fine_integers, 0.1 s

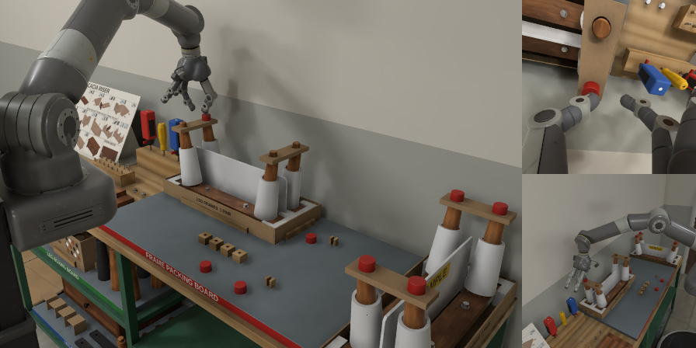R 695 430 1080, 16 10 -98, -28 96 6, 32, tips 0 -27 174, 30 123 159, 0 28 178, -30 125 157. Base. Camera -206 -923 1515, 60 70 -39, 75 -66 0
69454,42983,107979,-4054,29338,1201,3161,0,-2689,17374,3034,12271,15884,0,2802,17782,-3034,12458,15709,0,0,0

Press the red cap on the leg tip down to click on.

69355,43119,106863,-4069,29463,1402,3630,0,-3112,17591,3034,12517,15644,0,2814,17776,-3034,12423,15812,1,0,1
